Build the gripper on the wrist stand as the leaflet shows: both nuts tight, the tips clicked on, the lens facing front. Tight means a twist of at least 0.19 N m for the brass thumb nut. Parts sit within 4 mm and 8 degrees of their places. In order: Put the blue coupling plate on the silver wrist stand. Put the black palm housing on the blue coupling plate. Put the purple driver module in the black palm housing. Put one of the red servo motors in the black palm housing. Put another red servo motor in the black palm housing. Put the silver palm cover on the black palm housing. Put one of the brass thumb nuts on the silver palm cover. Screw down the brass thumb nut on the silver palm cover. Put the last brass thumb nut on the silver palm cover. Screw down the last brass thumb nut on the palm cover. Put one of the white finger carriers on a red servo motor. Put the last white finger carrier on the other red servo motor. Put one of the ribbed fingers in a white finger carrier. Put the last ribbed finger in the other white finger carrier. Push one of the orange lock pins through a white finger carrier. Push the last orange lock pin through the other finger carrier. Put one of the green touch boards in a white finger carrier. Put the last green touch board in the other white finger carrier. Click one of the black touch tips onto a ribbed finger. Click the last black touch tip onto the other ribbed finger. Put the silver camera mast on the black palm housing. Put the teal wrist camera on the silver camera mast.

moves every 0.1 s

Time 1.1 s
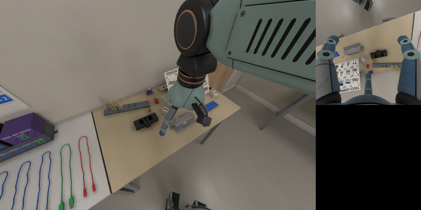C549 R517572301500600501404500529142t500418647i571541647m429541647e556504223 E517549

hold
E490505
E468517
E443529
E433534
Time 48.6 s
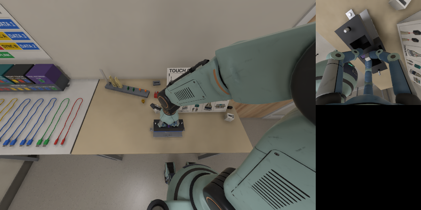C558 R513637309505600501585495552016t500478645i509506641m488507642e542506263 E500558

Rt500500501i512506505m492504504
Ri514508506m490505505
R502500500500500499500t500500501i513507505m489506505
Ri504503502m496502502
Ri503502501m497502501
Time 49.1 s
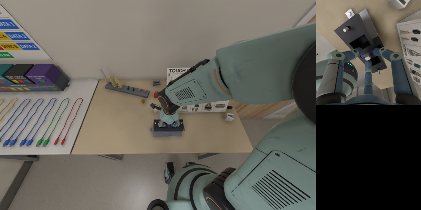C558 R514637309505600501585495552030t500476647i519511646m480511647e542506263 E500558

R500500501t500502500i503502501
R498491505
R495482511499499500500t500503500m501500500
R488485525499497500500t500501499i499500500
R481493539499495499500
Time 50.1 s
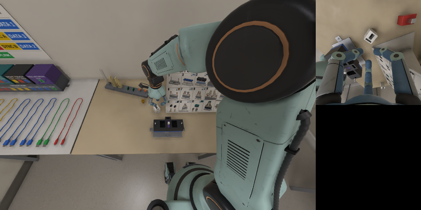C558 R498631341508600499578494563030t500477647i520511647m480512647e530517282 E500558

R482501555500494500500
R493501556500493500500
R503503555500493500500
R508514545499494499500
R508524532500494499500
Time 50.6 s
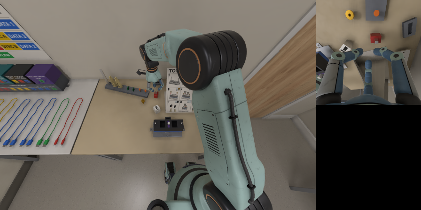C558 R495633369510600497570495572030t500477646i520511647m480512647e524535300 E500558

R505527517500495500500
R502523506500497500500
R501513501
R500505500
R500501500501500500500
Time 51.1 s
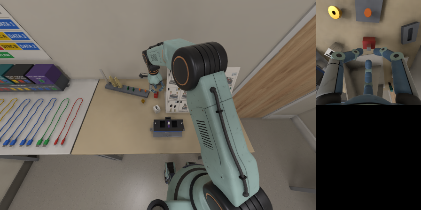C558 R496643374510599497566495575030t500477646i520511647m480512647e523541306 E500558

hold
R499501500
R498507501
R497514502
R498517502
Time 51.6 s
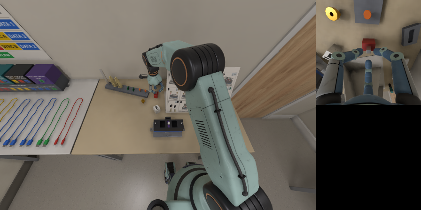C558 R495646375510599498566495575030t500477646i520511647m480512647e522543307 E500558

R499516501
R500509500
hold
hold
R500500500t500505500i496498500m505497500
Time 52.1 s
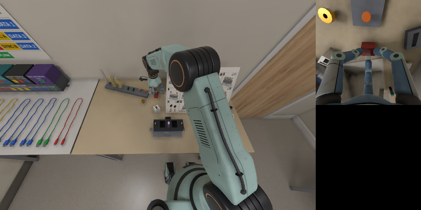C558 R495650375510599498566495575030t500477646i520511647m480512647e522545308 E500558

hold
Rt500505500i496497500m505497500
Rt500505500i495497500m505497499
Rt500505500m505497499
Rt500505500i495498500m505497500
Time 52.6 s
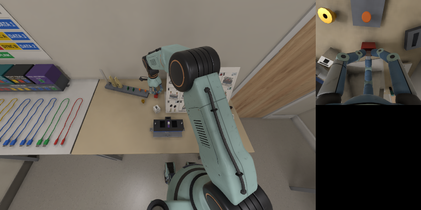C558 R495650375510599498566495575014t500485647i513508647m488507646e522545308 E500558

Rt500505500i495497500m504497500
Rt500499500i499500500m502499500
Rt500504498i494496497m505497497
Rt500509495i489493493m510494493
Rt500512494i485491491m513492492
hold
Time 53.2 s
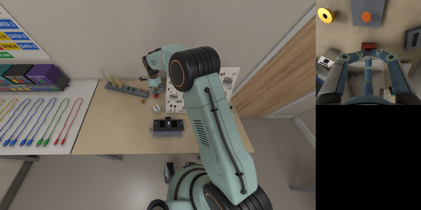C558 R495650375510599498566495575009t500487646i512507647m490506646e522545308 E500558

Rt500509496i489493493m509495495
Rt500507496i491494494m507496496
hold
Ri491493495
R500498500
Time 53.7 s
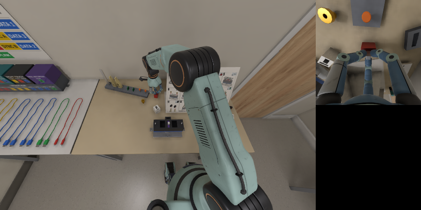C558 R495650375510599498566495575009t500487646i512507646m490506646e522545308 E500558

R500495500
R500491500
R500488500
R500485500
R500485500t500509496i490492493m508495495
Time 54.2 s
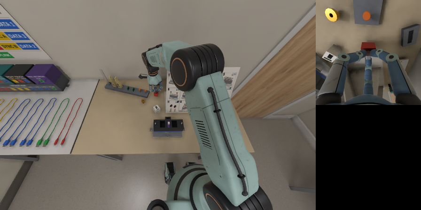C558 R495644375510599498566495575009t500487646i512507647m490506646e522543306 E500558

R500490500t500510496i488491493m510495495
Rt500511495i487491492m511494494
hold
hold
R500487500i487490492
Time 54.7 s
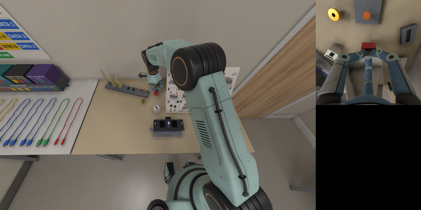C558 R495642375510599498566495575009t500487646i512507646m491506646e523542306 E500558

R500473500500499501500
R499460498499498501500
R496453496499498501500
R487451488499498502500
R477455479498497502500
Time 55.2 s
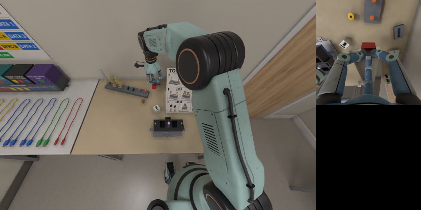C558 R491619371507600497563497577009t500487646i512507646m491505646e524533299 E500558

R467469469498497502500
R460484463498497502500
R457494461
R458498460499498502500
R465500456498497503500
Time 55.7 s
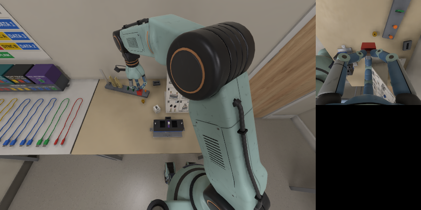C558 R470613350504600496559501581009t500487646i512507646m491505646e519526288 E500558

R477500452498497503500
R502500453498497503500
R529499458499497503500
R546499466499497502500
R553499472498498502500
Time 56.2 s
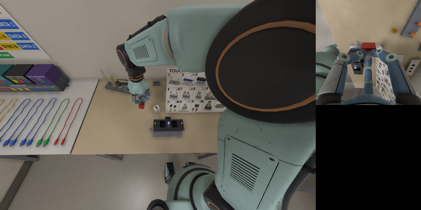C558 R480613328500600494554505584008t500487646i512507646m491505645e528513274 E500558

R554499476498498502500i488489492m509494495
R555499476498498501500
R555500476499498501500
R555500476499498501500
R555499476499497501500
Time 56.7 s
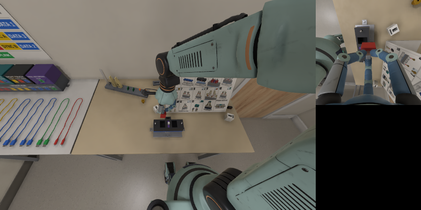C558 R509613315496600492551509586008t500487646i512506646m491505646e546504257 E500558

R550501478498497501500
R537512484
R521523491499499500500
R509526497
R503522500500499500500
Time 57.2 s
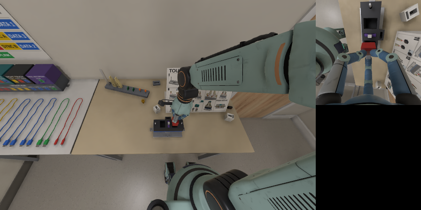C558 R523622309495599491548511587008t500487646i512506646m491505646e550503252 E500558

R501512501
hold
R500500500
hold
Rt501512494m508494495
R501502500
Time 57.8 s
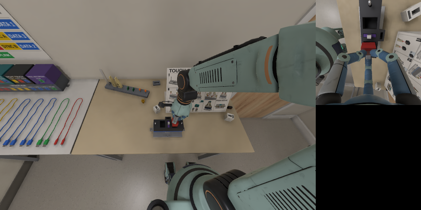C558 R523624309495599491548511587008t500487646i512506646m491505646e549503254 E500558

R501504500500501501500
R501505500
R501504500
R501503501
hold
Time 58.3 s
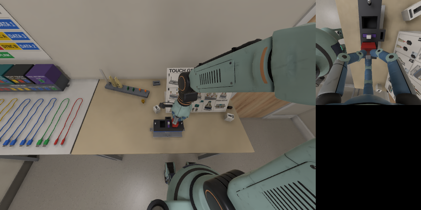C558 R524626309494599491548511587008t500487646i512506646m491505646e549503256 E500558

R501500502t501511494i487489491m507495495
R502500503
R502500502501500500500
R501500501502500498500
R499501499503500496500
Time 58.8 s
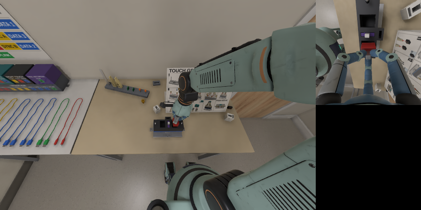C558 R525626310495600492549509587008t500487646i512506646m491505645e549503256 E500558

R497501498503500496500
R497501497503500495500
R497501498503500495500t501511494m506495496
R497501498504500496500
R497502497503500497500
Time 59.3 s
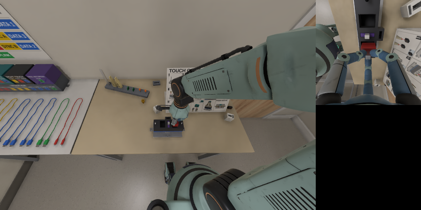C558 R523627309503600498549500587008t500487646i512506646m491505645e548503254 E500558

R498503497502500498500
R498504498
Rt501512494m506496497
hold
hold
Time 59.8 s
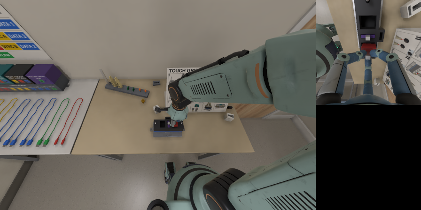C558 R522627308505600501549497587008t500487646i511506646m491504645e548503254 E500558

R500499499
R501495499498500500500
R502495501495500504500
R503496503493500508500
R504497504491500510500
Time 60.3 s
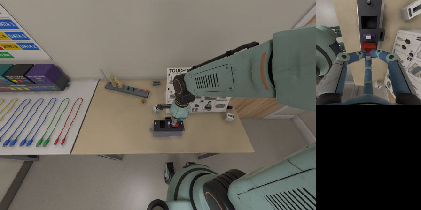C558 R523625309498600493549508587008t500487646i511506646m491505645e549503254 E500558

R504498503491500510500
R502498502495500506500t501512494i489489492m506497497
hold
hold
hold
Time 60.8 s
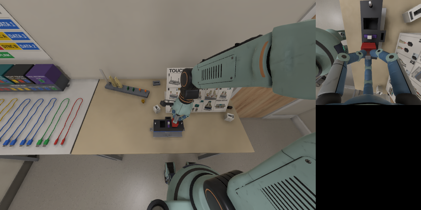C558 R524625309490599486548517586009t500487646i512506646m491505645e549504257 E500558

R500501500502499500500
R500502500503498500500
R500503499
R500504500501500499500
R500503501
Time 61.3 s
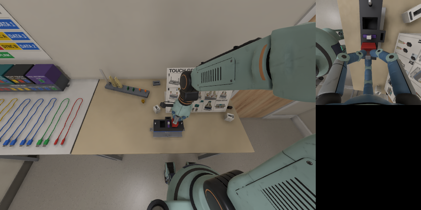C558 R524626309491599489547514587009t500487646i512506646m491505645e549504256 E500558

R501502501
R502501501
R503500502
R502499502501500499500
R500500501502500498500
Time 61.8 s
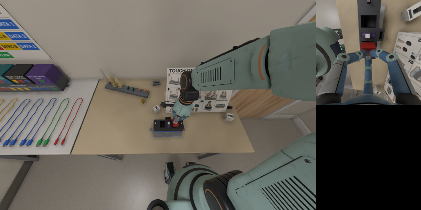C558 R525627310492599490547512588009t500487646i512506646m491505645e549504257 E500558

R499501499503500497500
R498501498503500496500t501512494i489488492m505497498
R497501498503500495500
R497501498504500495500
R497501498504499496500
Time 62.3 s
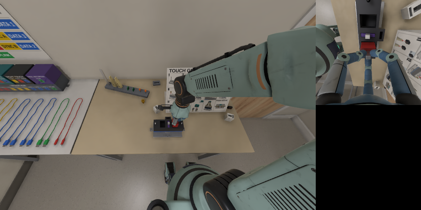C558 R524627309500600496547503588009t500487646i512506646m491505646e548503255 E500558

R497501498503500496500
R497502498
R498503498
hold
hold
hold
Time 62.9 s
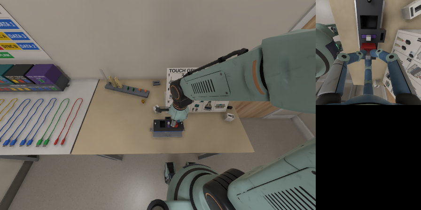C558 R523628308503600498547500588009t500487646i512506646m491505646e548503255 E500558

R500509500
R500516500
R500516500
R500511500
R500508500
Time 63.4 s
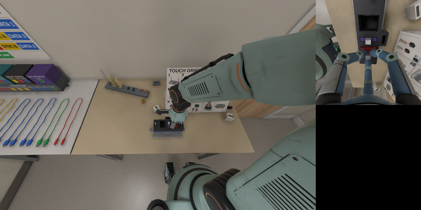C558 R523635308503600498547500588009t500487646i512506646m491505646e546505260 E500558

R500506500
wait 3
R500501500t501509496i491491494m504498498
Rt500503498i497497498m501499499
Rt500499500i501501500m499501500
Rt500497500i503501500m497502500
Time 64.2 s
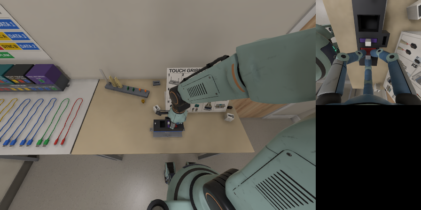C558 R523636308503600498547500588011t500485646i513507646m490505646e545505261 E500558

Rt500495500i504502500m495503500
Rt500491500i508504500m491506500
Rt500493500i506504500m490506501
Rt500497500m489507502
Rm488507503
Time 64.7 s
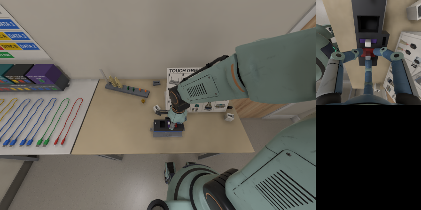C558 R523636308503600498547500588026t500477646i520511646m486509644e545505261 E500558

Rm488506503
Rm488506503
Rm489504504
Rm488504504
R502501499m488504504
R502495500m488504504e500494500
R502486501501500500500m487504504e499484501
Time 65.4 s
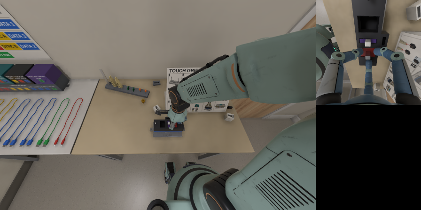C558 R523635309503600498547500588030t500477646i520512646m481513646e545505261 E500558

R501480503e498476503
R500481503m498500500e496476505
R500486500m507497498e497481505
R500494496499500500500m509497498e498490503
R500501495m507497498e499498502
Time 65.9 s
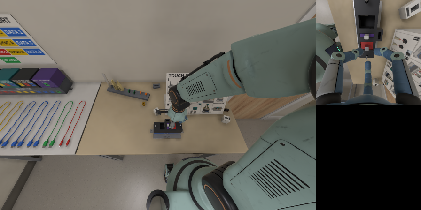C558 R523637310504600499547499588033t500477646i520512646m476513648e544504263 E500558

hold
hold
hold
R500486502500499501500
R500471501500498501500
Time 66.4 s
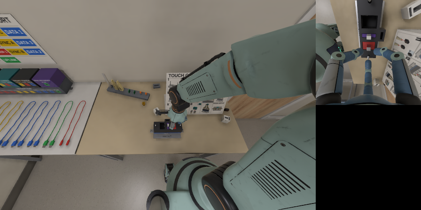C558 R523635309503600498547500588030t500477646i520512646m480511647e545504261 E500558

R500458499500497500500
R500450500500496500500
R497445507499496500500
R494446516499495500500
R488457530499495500500
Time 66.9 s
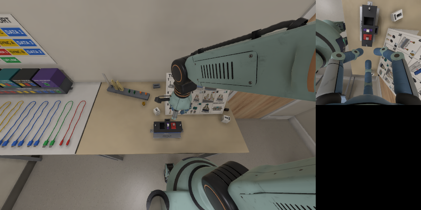C558 R521608312503600499540500592030t500477646i520512646m480511647e552501246 E500558

R482468544499495500500
R478483553500495500500
R477494557500495500500
R477499558500495500500
R477501558501496501500
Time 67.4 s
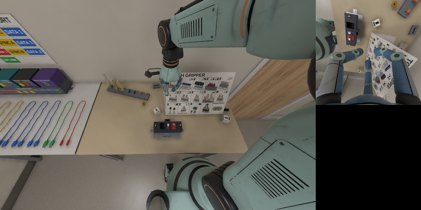C558 R510599339503600498531501595030t500477646i520512646m480511647e543505266 E500558

R477501559501496501500
R477502558501496500500
R476502558501496500500
R477502558501495501500
R481502559501495501500
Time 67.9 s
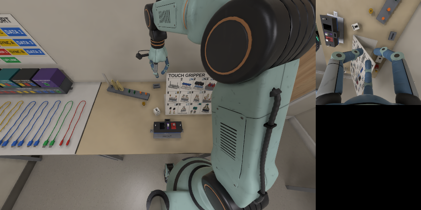C558 R498599369502600498524502597030t500477646i520512646m480511647e531520292 E500558

R488502559501495501500
R508502554501495501500
R529502546501494501500
R547501532501494500500
R557501520501495500500
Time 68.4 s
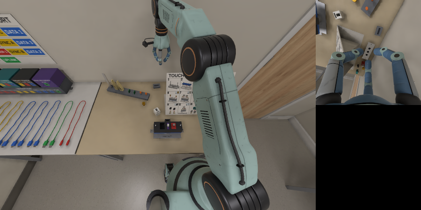C558 R506599395501600498514502599030t500477646i520512646m480511647e531541312 E500558

R559500513501496500500
R560500511501496500500
R560501511500496500500
R560501511500496500500
R560501511500496500500
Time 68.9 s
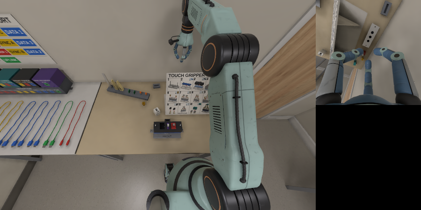C558 R539599402501600499506501600030t500477646i520512646m480511647e545541316 E500558

R560500511500496500500
R559503510500496500500
R557509510500495500500
R551523509501495500500
R541538508501495500500
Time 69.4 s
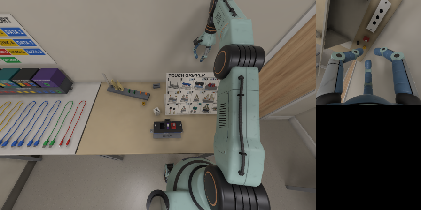C558 R570604407500600499497501600030t500477646i520512646m480511647e560551322 E500558

R525549505500495499500
R511556502500495499500
R503559501501495500500
R501559500501496500500
R500555500500497500500
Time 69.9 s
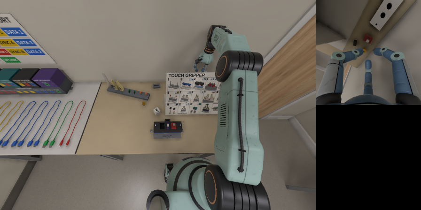C558 R577634409500600499488501599030t500477646i520512646m480511647e564557324 E500558

R499548500500497500500
R499539500501497500500
R500528500501498500500
R500514500
hold
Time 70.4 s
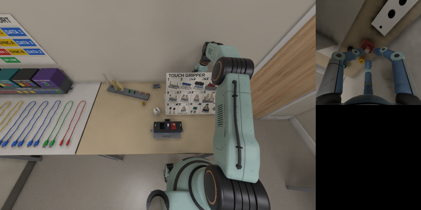C558 R577652408500600499484501599030t500477646i520512646m480511647e564564327 E500558

hold
hold
R502508499
R503516498
R502519498
